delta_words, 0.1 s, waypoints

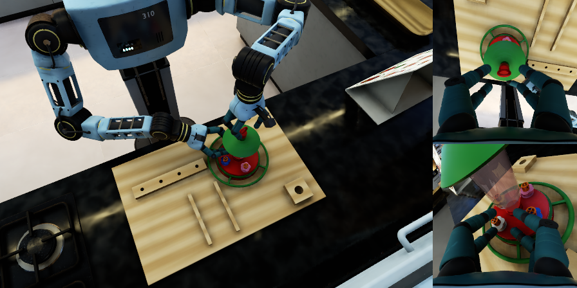R 36 807 411, 90 43 -8, -28 44 -85, 25, tips 19 -21 131, 19 21 131, -19 18 130, -19 -21 131. L 83 633 383, 2 100 -2, -82 0 -57, 44, tips 18 30 131, 19 -30 131, -19 -30 131, -19 30 131. Base. Camera 880, 1 89 46, 100 -1 0

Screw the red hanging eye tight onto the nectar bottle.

R down 3 away 1 tipaway 1 tipleft 1 open 1t500500500i500500500m500507502r500500500 L right 1 up 1 tipaway 0 open 1t500500500i500500500m500500500r500502500 B500499500
